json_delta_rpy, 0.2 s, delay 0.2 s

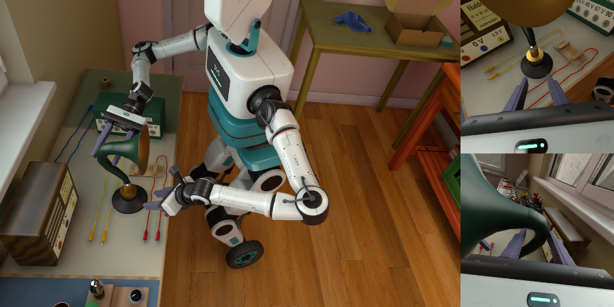R 552 131 216, 62 73 -30, 78 -61 12, 56. L 435 234 77, 45 -55 -71, -77 -64 0, 48. Base. Camera 552 933 1081, -32 -60 -73, -92 37 11

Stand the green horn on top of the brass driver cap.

{"right": {"position": {"x": -11.4, "y": -13.2, "z": 5.5}}}
